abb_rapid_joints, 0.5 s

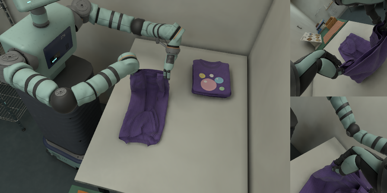R joints 98 35 -75 88 -76 62 122, 441 101 162, -3 9 -100, -27 96 10, 0, tips 13 29 105, 19 41 105, 3 41 105. L joints 72 37 -25 71 115 -112 -1, 598 147 164, -1 6 -100, -27 96 6, 0, tips 14 -35 102, 18 -47 104, 3 -47 104. Torso joints 223. Base. Camera 855 -612 1018, -27 55 -79, 90 44 0
T_ROB_R: MoveAbsJ [97.7,34.6,-75.0,88.1,-76.0,62.4,121.6], vmax, fine, tool0;
T_ROB_R: g_MoveTo 0.0;
T_ROB_R: Set_thumb [12.6,29.3,104.6];
T_ROB_R: Set_index [18.6,41.1,105.2];
T_ROB_R: Set_middle [2.7,41.4,105.3];
T_ROB_L: MoveAbsJ [72.1,36.5,-25.1,71.1,114.7,-111.7,-1.0], vmax, fine, tool0;
T_ROB_L: g_MoveTo 0.0;
T_ROB_L: Set_thumb [13.8,-35.1,102.3];
T_ROB_L: Set_index [17.5,-47.4,104.1];
T_ROB_L: Set_middle [3.2,-47.0,103.7];
Set_torso [222.7];
Set_base [0.0,0.0,0.0];

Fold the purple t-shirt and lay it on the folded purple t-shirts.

T_ROB_R: MoveAbsJ [98.2,34.0,-75.1,88.1,-76.3,62.2,122.7], vmax, fine, tool0;
T_ROB_R: Set_thumb [14.5,47.7,97.6];
T_ROB_R: Set_index [16.0,29.8,100.4];
T_ROB_R: Set_middle [3.9,36.5,102.4];
T_ROB_L: MoveAbsJ [71.4,37.3,-24.7,72.1,115.2,-111.8,-1.0], vmax, fine, tool0;
T_ROB_L: Set_thumb [14.5,-44.9,98.3];
T_ROB_L: Set_index [17.1,-40.0,101.1];
T_ROB_L: Set_middle [4.1,-45.3,103.6];
Set_base [45.8,-107.8,-0.1];
